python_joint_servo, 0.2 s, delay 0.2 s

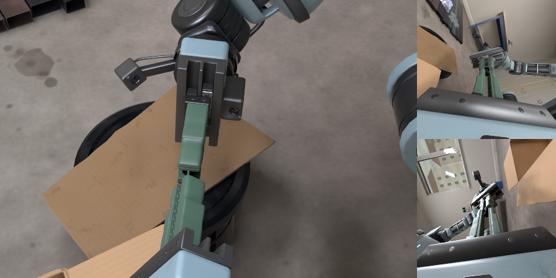R joints 43 29 -35 77 136 -61 142, 417 -97 367, 16 99 1, 5 0 -100, 12. L joints 62 12 -53 61 128 -63 -59, 421 -63 366, -16 -99 -1, -49 8 87, 8. Torso joints 113. Camera 430 312 889, -5 -64 -76, -100 6 1
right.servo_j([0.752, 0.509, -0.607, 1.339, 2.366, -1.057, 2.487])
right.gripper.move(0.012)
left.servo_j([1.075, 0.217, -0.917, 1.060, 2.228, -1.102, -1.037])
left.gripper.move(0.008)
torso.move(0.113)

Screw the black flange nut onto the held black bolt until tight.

right.servo_j([0.749, 0.507, -0.602, 1.339, 2.362, -1.060, 2.472])
right.gripper.move(0.000)
left.servo_j([1.075, 0.216, -0.917, 1.057, 2.229, -1.105, -1.038])
left.gripper.move(0.000)
